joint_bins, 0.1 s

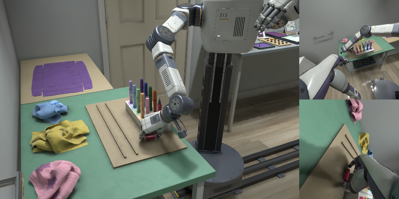R joints 82 22 -125 50 -100 90 -84, 588 -363 824, -49 -11 -86, 28 -96 -3, 33, tips 15 14 124, 15 80 125, 6 43 74, -10 40 66, -22 39 59. L joints -34 133 60 113 145 -55 5, 401 79 1254, -31 -16 -94, -60 80 6, 96, tips 15 12 123, 21 -106 124, 4 -106 125, -13 -107 122, -28 -104 102. Torso joints 727. Base. Camera 1503 -284 1456, -89 -8 -45, -9 100 0

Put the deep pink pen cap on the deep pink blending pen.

128 128 128 128 128 128 128 78 128 133 128 128 123 128 128 128 128 128 128 128 128 128 128 128 128 128 128 128 128 128 255 128 128 128 128 128 128 128 128 128 128 128 128 128 128 128 128 128 128 128
